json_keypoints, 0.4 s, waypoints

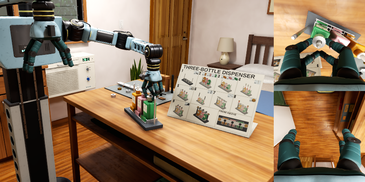R 555 -125 383, 0 0 -100, 0 100 0, 112, tips 19 -66 131, 19 66 131, -19 66 131, -19 -66 131. L 501 402 145, 0 0 -100, -100 -5 0, 24, tips 18 19 130, 19 -21 131, -19 -4 125, -19 5 126. Base. Camera 1315 -444 548, -70 64 -31, 67 74 1
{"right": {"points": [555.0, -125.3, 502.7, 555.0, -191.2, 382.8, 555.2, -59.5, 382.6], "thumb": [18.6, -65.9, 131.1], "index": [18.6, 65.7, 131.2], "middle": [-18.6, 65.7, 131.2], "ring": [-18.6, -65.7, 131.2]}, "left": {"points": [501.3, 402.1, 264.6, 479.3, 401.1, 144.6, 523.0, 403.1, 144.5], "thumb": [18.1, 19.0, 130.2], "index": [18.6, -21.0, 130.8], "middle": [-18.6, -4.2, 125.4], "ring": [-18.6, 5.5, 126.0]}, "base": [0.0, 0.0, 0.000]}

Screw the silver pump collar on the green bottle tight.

{"right": {"points": [555.4, -125.0, 502.6, 555.2, -191.1, 382.7, 555.4, -59.4, 382.4]}, "left": {"points": [503.6, 402.0, 264.5, 488.7, 402.8, 144.6, 517.8, 401.0, 144.5], "thumb": [18.1, -4.0, 120.2], "index": [19.6, 16.0, 110.8], "middle": [-18.6, 15.8, 112.4], "ring": [-18.6, -15.5, 112.0]}, "base": [0.1, 0.1, 0.000]}
